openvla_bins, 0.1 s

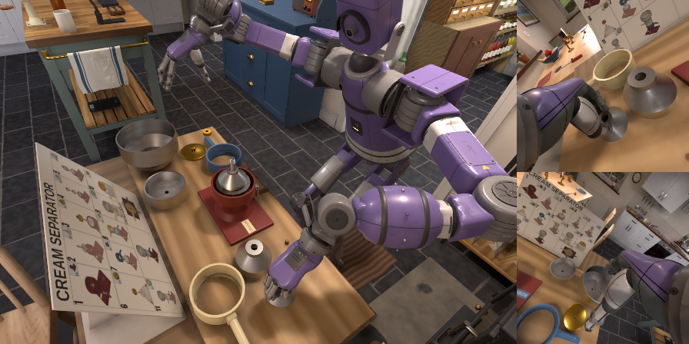R -200 -252 790, -5 73 68, -88 29 -37, 96, tips 15 -12 123, 21 106 124, 4 106 125, -13 107 122. L 53 257 637, -4 73 69, 77 -41 48, 25, tips 15 -27 124, 24 -65 125, 6 -67 125, -10 -41 62. Base. Camera 667, 4 -73 -69

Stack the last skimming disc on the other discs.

128 128 128 128 128 128 255 128 128 128 128 128 128 128 128 128 128 128 128 128 127 127 128 128 128 24 128 128 128 128 128 128 128 128 128 128 128 127 128 128 128
